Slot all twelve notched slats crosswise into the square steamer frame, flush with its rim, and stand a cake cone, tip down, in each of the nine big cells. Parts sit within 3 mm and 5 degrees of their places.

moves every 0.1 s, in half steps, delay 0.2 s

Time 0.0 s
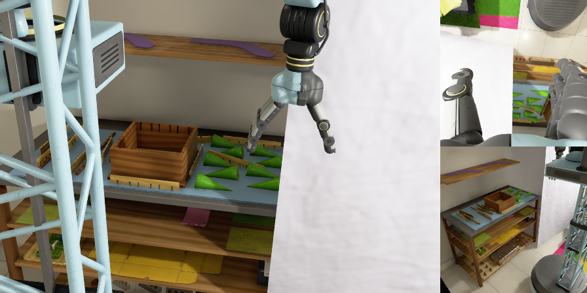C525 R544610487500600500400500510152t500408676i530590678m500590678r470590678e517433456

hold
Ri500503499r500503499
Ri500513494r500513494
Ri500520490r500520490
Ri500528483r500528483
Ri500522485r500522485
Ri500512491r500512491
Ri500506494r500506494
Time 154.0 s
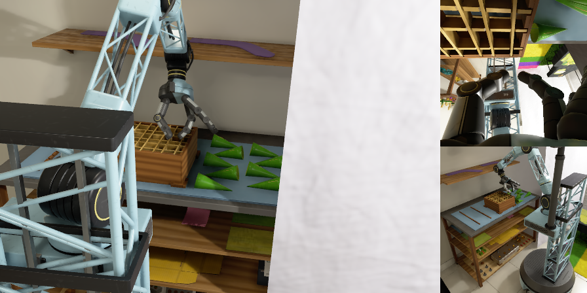C525 R468649583502582443599489489016t500479676i530625657m500518678r470624657e459530525

Re494530484
Re494530484
Re494530484
Re494530484
Re495532486
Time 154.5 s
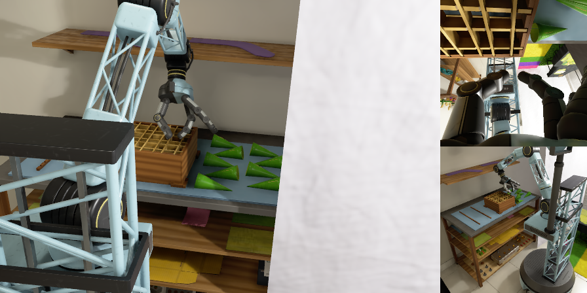C525 R468649583502582443599489489016t500479676i530625657m500518678r470624657e458537521

Re495532486
Re495530488
Re497524490
Re497520492
R500502500e497516494
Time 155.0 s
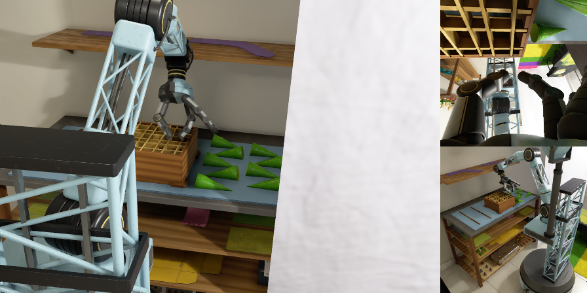C525 R468649583502582443599489489016t500479676i530625657m500518678r470624657e456545517

Re498514496
hold
hold
hold
hold
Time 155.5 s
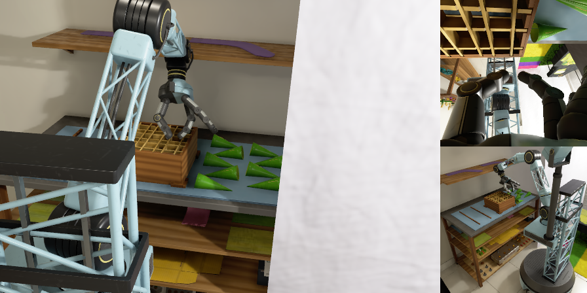C525 R468649583502582443599489489016t500479676i530625657m500518678r470624657e456549515

hold
R503502512504494496500
R507504527509484491500
R509506547514474483500
R512508563518466476500
R515508573517460472500
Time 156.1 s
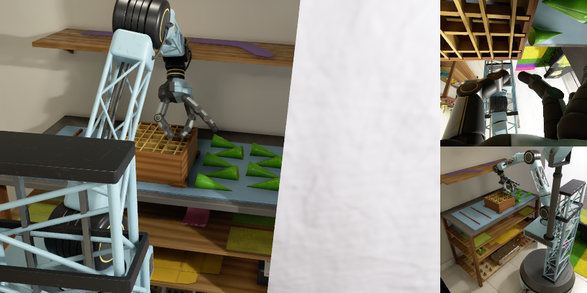C525 R468650586508583445599487493016t500479676i530625657m500518678r470624657e455549516

R517508575517458468500
R517510577517458464500
R517510577515458464500e472508519
R517510577510458463500e474512523
R519508576508458461500e470516527
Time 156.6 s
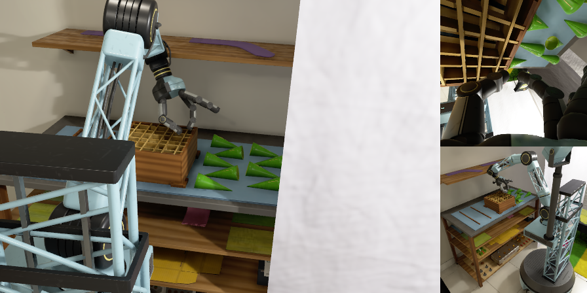C525 R474652605544583466589461523016t500479676i530625657m500518678r470624657e447550521

R518508583506460459500e469522535
R521506588502460460500
R528504604492462461500
R529500616486466463500
R531506616481472472500
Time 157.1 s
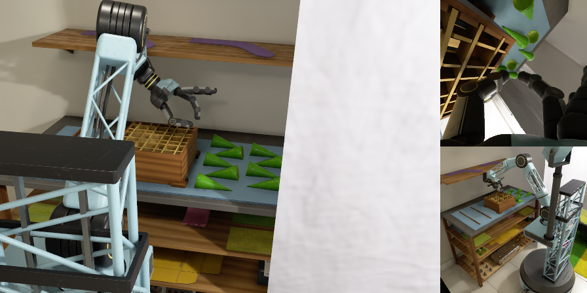C525 R480654627577563493558434548016t500479676i530625657m500519678r470625657e440556530

R532516603478478480500e501576572
R530542585479482494500
R530572565480486506500
R524588542481490514500
R520594524486492517500
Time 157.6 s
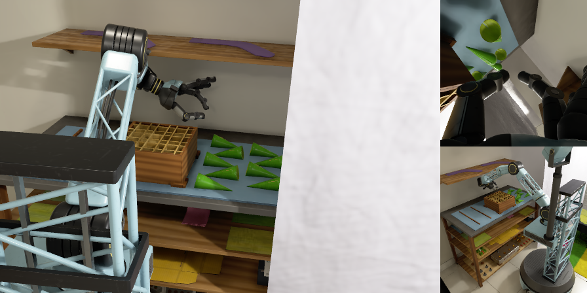C525 R487658655588547502532437571016t500479676i530625657m500519678r470625657e438575549

R515576513491494515500
R509548505495496511500e525520510
R502524502497498506500e518510504
hold
hold
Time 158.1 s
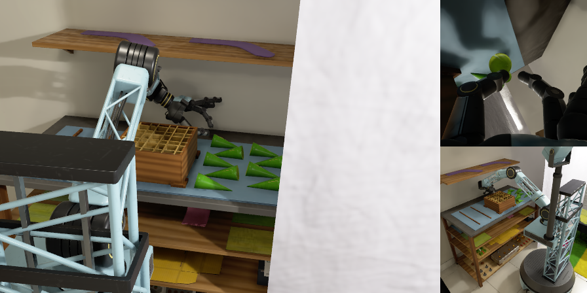C525 R491678661582557501534450580016t500479676i530625657m500519678r470625657e444587557

hold
R518514496502498500500
R532526495
R538530496
R530524499
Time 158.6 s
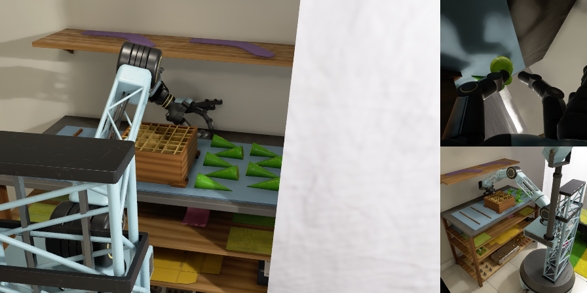C525 R493680661581558501534450580016t500479676i530625657m500519678r470625657e446587557

R518514498
R506504499
hold
hold
Rt500501500
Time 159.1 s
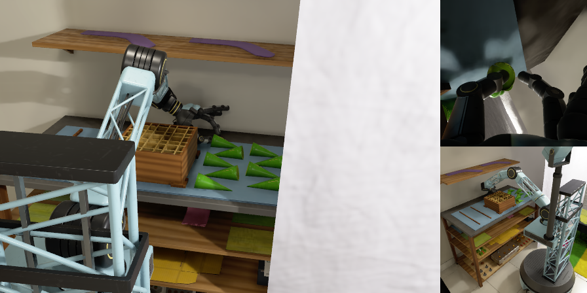C525 R499685661581558502534450580016t500479676i530625657m500519678r470625657e448589558

Rt500504500m500496500
hold
Rt500504500
Rt500504500m500496500
Rt500504500
Rt500504500m500496500
Rt500504500m500496500
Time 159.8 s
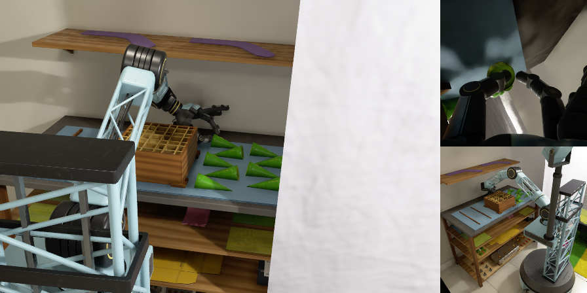C525 R499685661581558502534450580006t500484676i530625657m500514678r470625657e448589558

Rt500504500m500496500
Rt500504500m500496500
Rt500501499i500500501m500497499
Rt500506497i500496504m500490495r500496504
Rt500511494i500493506m500483491r500493506
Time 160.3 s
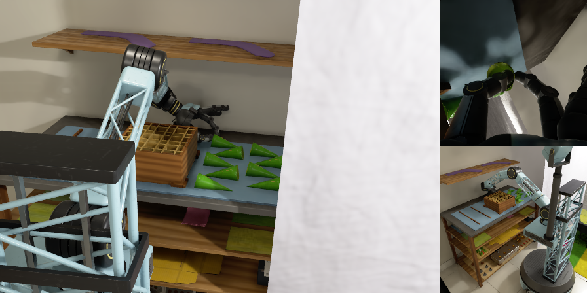C525 R499685661581558502534450580000t500489676i530625656m500510678r470625657e448589558

Rt500512494i500493506m500482491r500493506
Rt500512495i500492506r500492506
Ri500492506m500482492r500492506
R500494500i500492506r500492506
R500474500i500492505r500492505
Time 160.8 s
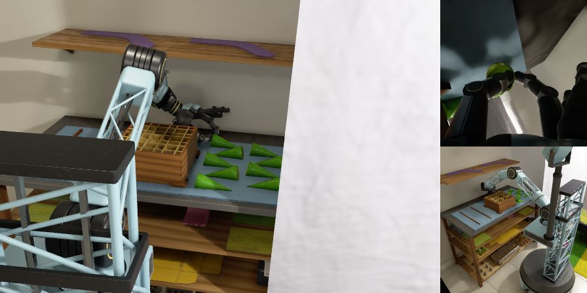C525 R499685661581558502534450580000t500490675i530616664m500509677r470616664e448589558

R498450498500498500500i500492505m500482491r500492505
R489428491494492499500i500492505r500492505
R480416482483484496500i500492505r500492505e493448465
R462414463471474491500i500493504r500493504e487434451
R448420445461466490500e480422440
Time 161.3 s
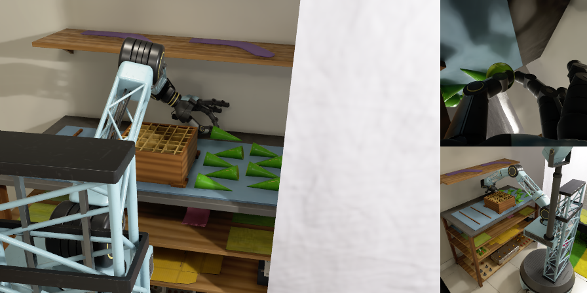C525 R498673660582557504530452583000t500490675i530604672m500508677r470604672e447583554

R433430426453460490500e477418430
R426444417447462495500e481424425
R422456417444466505500i500498501r500498500e488436433
R417462426441468514500e494448440
R419464435440472522500r500498501e504464453
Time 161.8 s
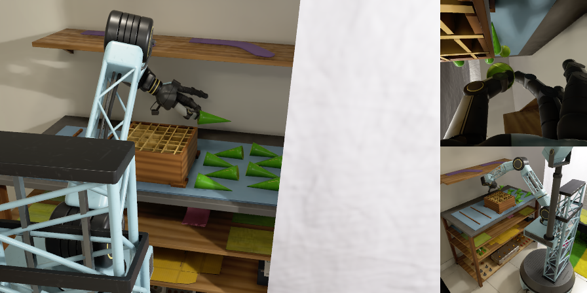C525 R482655643583555509496489599000t500490675i530599675m500508677r470598675e443563538

R422466445441476530500r500498501
R427464453443478536500
R429464455445476537500
R429466455448474541500
R429468455450474543500
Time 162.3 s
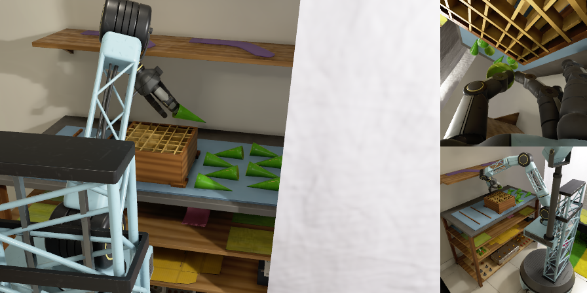C525 R460645626567574496467534588000t500490675i530597676m500508677r470595676e443553525

R431466452454472545500
R431466450458470548500e532502495
R431466450461470550500e536502497
R433468450463470552500e532504499
R431470450467470551500e530504497
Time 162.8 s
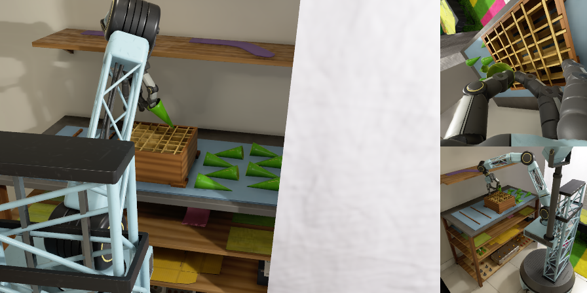C525 R441637613538589476430545555000t500490675i530597676m500508677r470595676e448551521

R435474450473470549500e530506497
R444484457478476544500
R454498464483482536500
R472512479488488523500
R487522489493496513500
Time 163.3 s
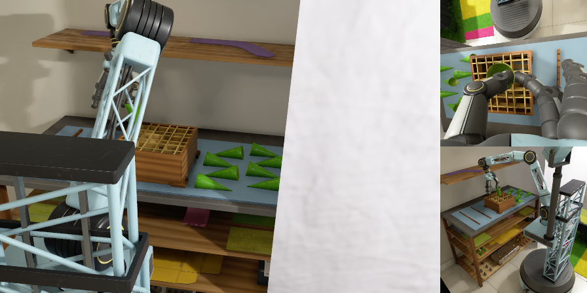C525 R423630600509591460405519524000t500490675i530597676m500508677r470595676e456551519

R496518498
hold
hold
hold
R504520500500500502500
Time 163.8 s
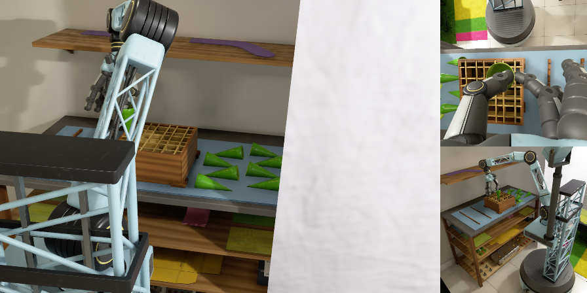C525 R420634598503590457403512520000t500490675i530597676m500508677r470595676e458553520

R506542499502498504500
R508566501
R506576499502500502500
R502576500502500502500
R502564500
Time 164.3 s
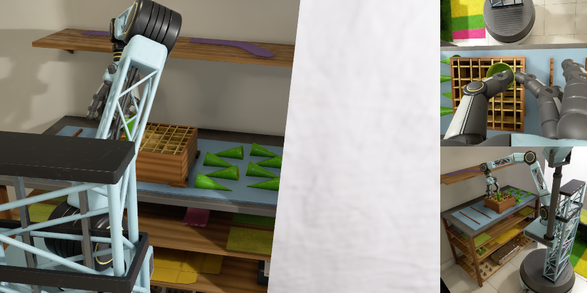C525 R422644598501591458402511519000t500490675i530597676m500508677r470595676e460554521

R502544500
R500528500
R500514500
hold
R500500500
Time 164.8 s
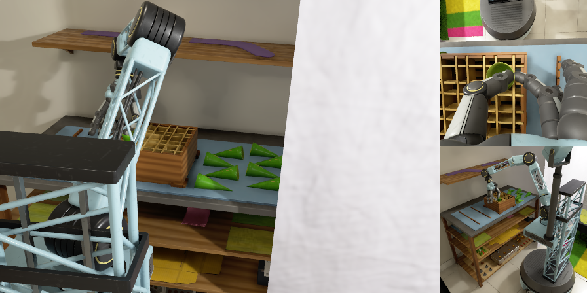C525 R422657597501591458402510519000t500490675i530597676m500508677r470595676e462557524

hold
Rt500509496m500486494
Rt500503499m500495498
Rt500499500m500501500
hold
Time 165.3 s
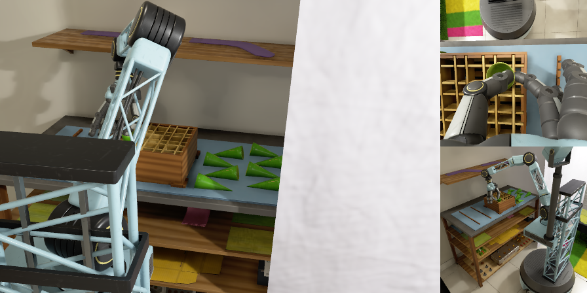C525 R422657598501591458402510519000t500490675i530597676m500509677r470595676e462557524

Rt500499500
Rt500499500m500500499
Rt500497500m500502500
Rt500492500i500509495m500507500r500510495
Rt500492500i500516491m500508501r500519490
